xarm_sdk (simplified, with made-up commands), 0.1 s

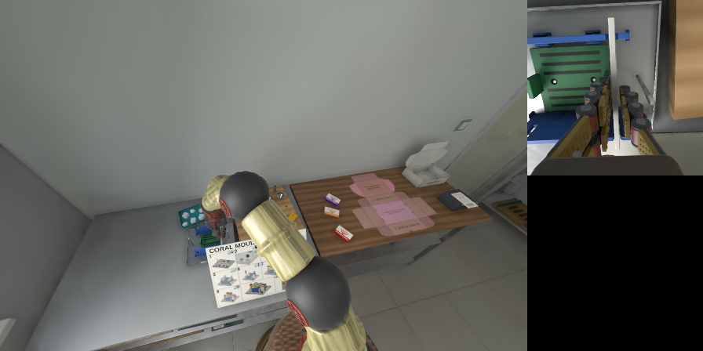R 556 358 935, 0 0 -100, 12 -99 0, 12. Base. Camera 61 189 1833, 71 -8 -70, -10 -99 0
arm.set_servo_cartesian([555.6, 358.3, 934.9, 179.8, -0.1, 6.8])
arm.set_gripper_position(74)
base.move(0.0, 0.0, 0.0)

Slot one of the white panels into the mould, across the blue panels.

arm.set_servo_cartesian([555.6, 358.4, 935.2, 179.8, 0.0, 6.8])
arm.set_gripper_position(103)
base.move(0.1, -0.1, 0.0)
